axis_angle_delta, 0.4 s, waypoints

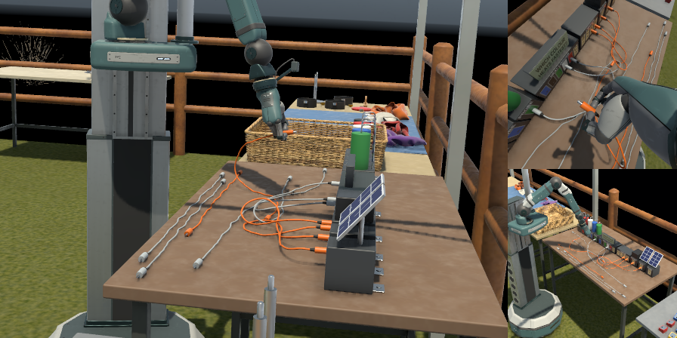R 378 437 173, -38 46 -80, 82 -24 -52, 1, tips 18 35 106, 19 57 108, 7 45 61. Base. Camera 2331 81 498, -97 14 -21, 13 99 4

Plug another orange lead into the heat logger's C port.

position: 0.0 0.0 0.0; rotation: -0.56 -0.82 0.10 0.2; gripper: 0.0; thumb: 0.2 1.0 -0.5; index: 0.1 -1.0 -0.6; middle: 0.0 0.1 0.0
base: 2.2 0.0 0.0
